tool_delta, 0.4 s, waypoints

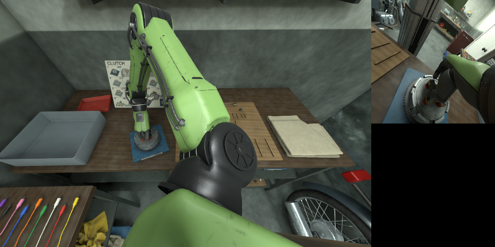R -186 536 341, 1 100 -5, 13 -5 -99, 4, tips 18 33 107, 18 61 108, 6 43 74, -10 40 66. Base. Head -66 52. Camera 632, 0 79 61, 100 0 0

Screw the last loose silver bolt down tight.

R500500500500500500497t500501499i501495499m500500500r500500499 B500500500
